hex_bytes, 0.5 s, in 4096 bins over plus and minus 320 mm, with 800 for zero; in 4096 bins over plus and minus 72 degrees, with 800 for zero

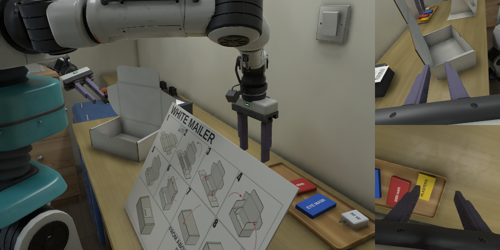R 181 402 768, 7 100 4, -54 1 84, 74. L -370 349 1158, 70 44 -56, -67 17 -72, 32. Base. Camera 494, -1 38 93, 100 3 0

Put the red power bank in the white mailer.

6AF58288A81B7BE9586C17F67937D489490E6B8C09800800800
